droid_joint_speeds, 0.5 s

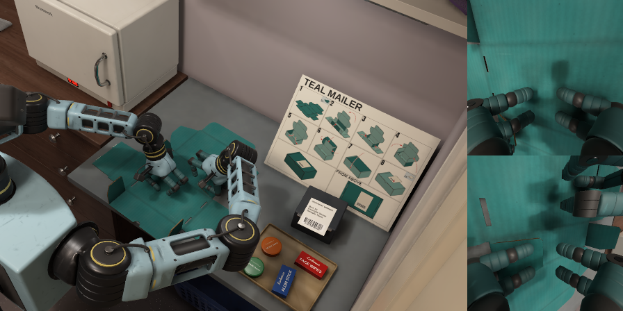R joints 73 35 -85 69 -72 62 117, 569 -101 22, 2 55 -84, 3 84 55, 27, tips 19 -21 109, 19 22 109, -19 22 109, -19 -21 109. L joints 68 16 -82 79 -101 71 148, 483 -48 2, -2 -33 -94, 4 94 -33, 27, tips 19 21 109, 19 -22 109, -19 -22 109, -19 21 109. Torso joints 697. Base. Camera -191 -603 1139, 59 32 -74, 55 -83 9

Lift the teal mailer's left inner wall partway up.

[0.28, 0.20, -0.08, 0.25, -0.16, 0.30, 0.24, 0.75, 0.000, 0.000, 0.000, 0.000, 0.000, 0.000, 0.000, 0.000, 0.000, 0.000, 0.000, 0.000, 0.00, 0.00, 0.00, -0.01, 0.00, 0.00, -0.01, 0.70, -0.001, 0.002, 0.000, 0.000, 0.000, 0.000, 0.000, 0.000, 0.000, 0.000, 0.003, 0.001, 0.000, 0.000, 0.000, 0.000]
